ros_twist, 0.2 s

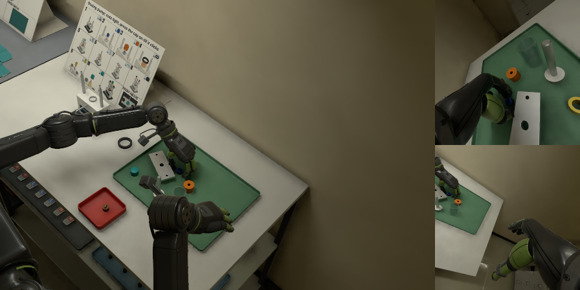R 418 -326 1102, 0 0 -100, 100 0 0, 96, tips 15 -12 123, 21 106 124, 4 106 125, -13 107 122, -28 104 102. L 644 22 818, 0 -1 -100, -35 94 -1, 28, tips 15 -25 124, 24 -68 125, 6 -69 125, -10 -41 66, -21 -40 60. Base. Camera 9 -709 2017, 50 46 -74, 75 -65 11

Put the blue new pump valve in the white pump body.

right_twist: {linear: {x: 0.000, y: 0.000, z: 0.000}, angular: {x: 0.00, y: 0.00, z: 0.00}}
right_gripper: {position: 0.096}
right_thumb: {thumb_x: 0.000, thumb_y: 0.000, thumb_z: 0.000}
right_index: {index_x: 0.000, index_y: 0.000, index_z: 0.000}
right_middle: {middle_x: 0.000, middle_y: 0.000, middle_z: 0.000}
right_ring: {ring_x: 0.000, ring_y: 0.000, ring_z: 0.000}
right_little: {little_x: 0.000, little_y: 0.000, little_z: 0.000}
left_twist: {linear: {x: -0.005, y: -0.003, z: -0.001}, angular: {x: 0.00, y: 0.00, z: 0.00}}
left_gripper: {position: 0.029}
left_thumb: {thumb_x: -0.001, thumb_y: 0.005, thumb_z: 0.005}
left_index: {index_x: 0.000, index_y: 0.000, index_z: 0.000}
left_middle: {middle_x: 0.000, middle_y: 0.000, middle_z: 0.000}
left_ring: {ring_x: 0.000, ring_y: 0.000, ring_z: 0.000}
left_little: {little_x: 0.000, little_y: 0.000, little_z: 0.000}
cmd_vel: {linear: {x: 0.000, y: 0.000}, angular: {z: 0.00}}
